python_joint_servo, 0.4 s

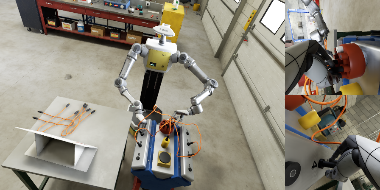R joints 39 22 -53 76 -17 -32 44, 793 -41 34, 62 -3 -78, 65 58 49, 16, tips 15 28 135, 17 73 136, 7 47 80, -11 44 71. L joints 41 62 -43 100 116 -41 -115, 686 225 109, 70 -36 -61, 43 90 -4, 16, tips 15 -28 134, 16 -73 135, 7 -47 74, -11 -44 68. Torso joints 771. Base. Camera 1643 -83 1200, -75 0 -66, -13 98 14
right.servo_j([0.689, 0.386, -0.920, 1.329, -0.291, -0.554, 0.761])
right.gripper.move(0.016)
right.move_thumb(0.015, 0.028, 0.135)
right.move_index(0.017, 0.073, 0.136)
right.move_middle(0.007, 0.047, 0.080)
right.move_ring(-0.011, 0.044, 0.071)
left.servo_j([0.708, 1.078, -0.748, 1.740, 2.017, -0.724, -2.003])
left.gripper.move(0.016)
left.move_thumb(0.015, -0.028, 0.134)
left.move_index(0.016, -0.073, 0.135)
left.move_middle(0.007, -0.047, 0.074)
left.move_ring(-0.011, -0.044, 0.068)
torso.move(0.771)
base.move(0.000, 0.000, 0.000)

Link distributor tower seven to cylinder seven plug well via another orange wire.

right.servo_j([0.689, 0.389, -0.922, 1.338, -0.287, -0.561, 0.760])
right.gripper.move(0.015)
right.move_thumb(0.015, 0.028, 0.134)
right.move_index(0.016, 0.073, 0.135)
right.move_ring(-0.010, 0.044, 0.071)
left.servo_j([0.704, 1.083, -0.747, 1.748, 2.017, -0.721, -2.000])
left.move_index(0.016, -0.072, 0.135)
left.move_middle(0.007, -0.047, 0.079)
left.move_ring(-0.011, -0.044, 0.071)
